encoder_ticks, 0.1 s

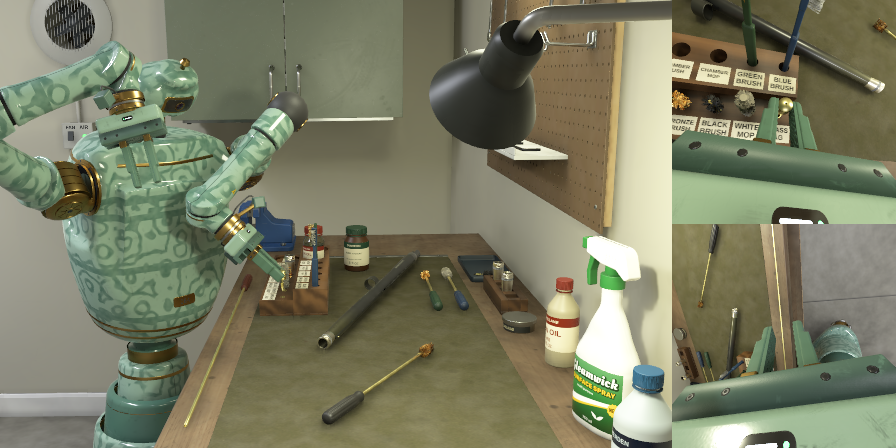R joints 142 55 -89 116 -115 125 -121, 427 -246 1222, 37 0 -93, -61 -76 -24, 24. L joints 132 -8 -121 113 -127 106 -61, 441 45 989, 57 45 -69, 62 -78 1, 15. Torso joints 286. Base. Camera 1545 -929 1397, -68 71 -20, 72 69 -1
3662,2679,1030,3366,735,3472,672,24,3552,1955,666,3335,598,3252,1357,15,286,0,0,2048

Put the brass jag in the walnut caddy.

3662,2679,1030,3366,735,3472,672,24,3534,1949,652,3339,585,3246,1377,0,286,0,0,2048
